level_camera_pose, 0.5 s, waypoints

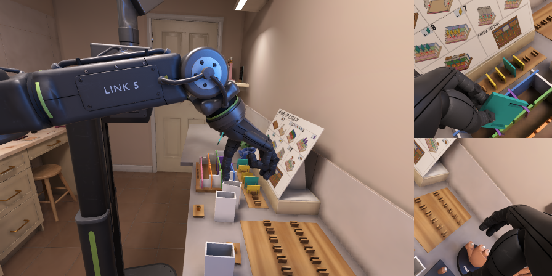R 82 175 341, 0 100 0, 97 0 22, 65, tips 13 1 105, 20 78 106, 5 78 105, -8 34 56, -18 33 50. L 89 273 942, -28 92 -28, -96 -26 9, 0, tips 13 -33 104, 21 -44 106, 6 -45 105, -9 -36 47, -18 -35 43. Base. Camera 497, 1 30 95, 100 -4 0
R520544335500600500597500522065t500500500i500500500m500500500r500500500l500500500 L522568485472592472404474509000t500500500i500500500m500500500r500500500l500500500 B500500500

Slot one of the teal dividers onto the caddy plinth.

Rr500501499l501500500 L519572477485599503419486557001t505471484i494517491m497515491
